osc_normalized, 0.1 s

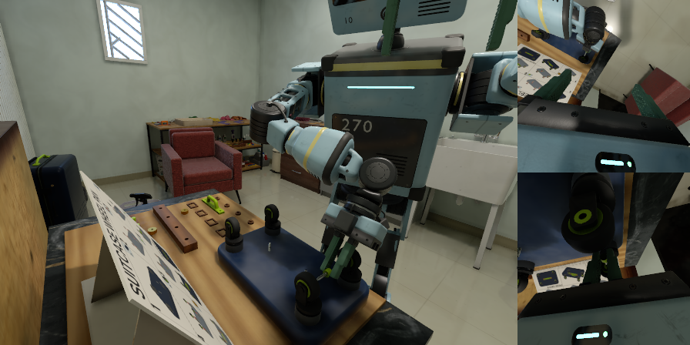R 512 29 112, 55 -18 -82, 31 95 0, 12. L 485 117 513, 0 0 -100, 0 100 0, 110. Base. Camera 927 124 439, -79 -53 -31, -56 83 3

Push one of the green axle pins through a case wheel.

[0.019, -0.008, -0.001, 0.000, 0.000, 0.000, 1.00, 0.000, 0.000, 0.000, 0.000, 0.000, 0.000, -1.00, 0.000, 0.000, 0.000]
